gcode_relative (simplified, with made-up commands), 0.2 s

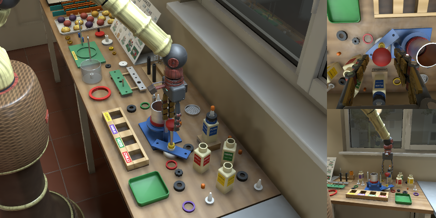R 693 -188 1029, 0 0 -100, -29 96 0, 62. Base. Camera 516 -1274 2001, 10 76 -64, 99 -12 1

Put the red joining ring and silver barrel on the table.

G91 G1 X-1.0 Y2.4 Z23.0 A0.0 B0.1 C-1.5 S92.3
